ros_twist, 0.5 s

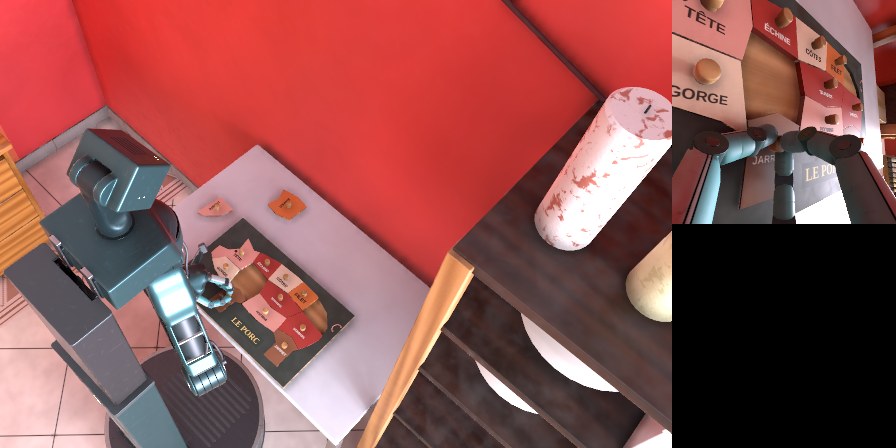R 258 12 40, 54 -56 -63, -40 -83 40, 8, tips 0 -16 152, 5 3 147, -14 8 151. Base. Camera -202 -645 1736, 42 30 -86, 68 -73 8

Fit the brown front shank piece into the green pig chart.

twist: {linear: {x: 0.008, y: 0.006, z: 0.037}, angular: {x: 0.00, y: 0.00, z: -0.02}}
gripper: {position: 0.027}
thumb: {thumb_x: 0.000, thumb_y: -0.024, thumb_z: 0.003}
index: {index_x: 0.025, index_y: 0.016, index_z: 0.007}
middle: {middle_x: -0.021, middle_y: 0.013, middle_z: 0.003}
cmd_vel: {linear: {x: 0.000, y: 0.000}, angular: {z: 0.000}}
